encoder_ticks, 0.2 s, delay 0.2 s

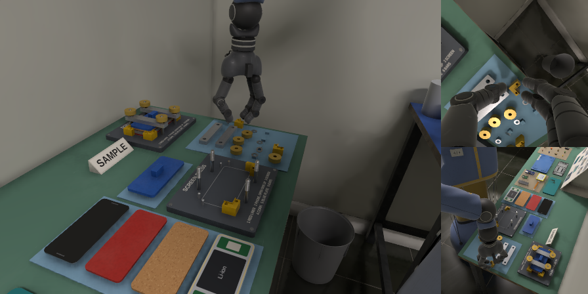R joints 117 22 -126 108 -59 17 -91, 733 -77 837, 0 0 -100, -13 -99 0, 29, tips 0 -27 176, 15 25 178, -15 25 178. Torso joints 563. Camera 114 341 1157, 75 -44 -50, -49 -87 4
3383,2300,617,3272,1373,2237,1016,29,0,-27,176,15,25,178,-15,25,178,563

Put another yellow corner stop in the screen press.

3372,2302,622,3273,1368,2226,1016,29,0,-27,176,15,24,178,-15,24,178,562
